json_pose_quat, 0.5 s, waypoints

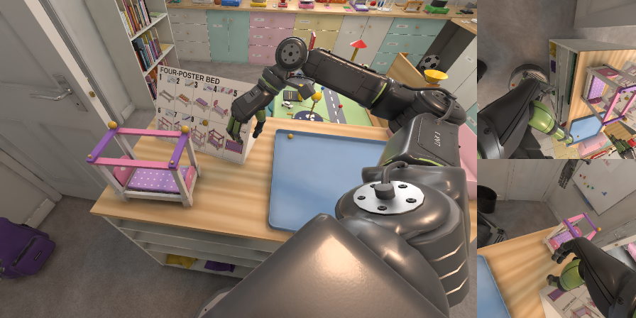R 391 -312 235, 1 -1 -100, 28 96 0, 32, tips 15 23 125, 23 70 125, 6 70 125, -10 40 66, -21 39 59. L 430 266 246, -7 -98 -18, -15 -17 98, 96, tips 15 12 123, 21 -106 124, 4 -106 125, -13 -107 122, -28 -104 102. Base. Head -37 49. Camera 84 -47 612, 52 -39 -76, -61 -80 0
{"right": {"position": [0.391, -0.312, 0.235], "rotation": [0.004, 0.141, 0.990, -0.002], "gripper": 0.032, "thumb": [0.015, 0.023, 0.125], "index": [0.023, 0.070, 0.125], "middle": [0.006, 0.070, 0.125], "ring": [-0.010, 0.040, 0.066], "little": [-0.021, 0.039, 0.059]}, "left": {"position": [0.430, 0.266, 0.246], "rotation": [0.641, 0.763, -0.078, 0.021], "gripper": 0.096, "thumb": [0.015, 0.012, 0.123], "index": [0.021, -0.106, 0.124], "middle": [0.004, -0.106, 0.125], "ring": [-0.013, -0.107, 0.122], "little": [-0.028, -0.104, 0.102]}, "base": [0.000, 0.000, 0.000], "head": [-0.651, 0.863]}

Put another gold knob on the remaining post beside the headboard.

{"right": {"position": [0.252, -0.432, 0.171], "rotation": [-0.002, 0.071, 0.997, -0.003], "middle": [0.007, 0.070, 0.126], "ring": [-0.010, 0.041, 0.065]}}
